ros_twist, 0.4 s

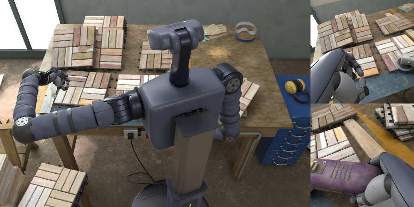R 340 -33 71, 57 35 -75, 43 -90 -9, 38, tips 15 11 127, 20 72 125, 3 58 126, -12 58 122, -28 60 109. L 472 381 323, -16 -44 -88, -94 34 0, 0, tips 18 -37 106, 19 -56 108, 6 -44 74, -10 -40 66, -21 -39 60. Base. Camera -650 366 1380, 62 -24 -75, -36 -93 1

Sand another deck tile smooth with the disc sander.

right_twist: {linear: {x: -0.106, y: -0.132, z: 0.002}, angular: {x: 0.01, y: -0.01, z: -0.22}}
right_gripper: {position: 0.023}
right_thumb: {thumb_x: 0.000, thumb_y: 0.000, thumb_z: 0.000}
right_index: {index_x: 0.000, index_y: 0.000, index_z: 0.000}
right_middle: {middle_x: 0.000, middle_y: 0.000, middle_z: 0.000}
right_ring: {ring_x: 0.000, ring_y: 0.000, ring_z: 0.000}
right_little: {little_x: 0.000, little_y: 0.000, little_z: 0.000}
left_twist: {linear: {x: 0.000, y: 0.000, z: 0.000}, angular: {x: 0.00, y: 0.00, z: 0.00}}
left_gripper: {position: 0.000}
left_thumb: {thumb_x: 0.000, thumb_y: 0.000, thumb_z: 0.000}
left_index: {index_x: 0.000, index_y: 0.000, index_z: 0.000}
left_middle: {middle_x: 0.000, middle_y: 0.000, middle_z: 0.000}
left_ring: {ring_x: 0.000, ring_y: 0.000, ring_z: 0.000}
left_little: {little_x: 0.000, little_y: 0.000, little_z: 0.000}
cmd_vel: {linear: {x: 0.000, y: 0.000}, angular: {z: 0.000}}
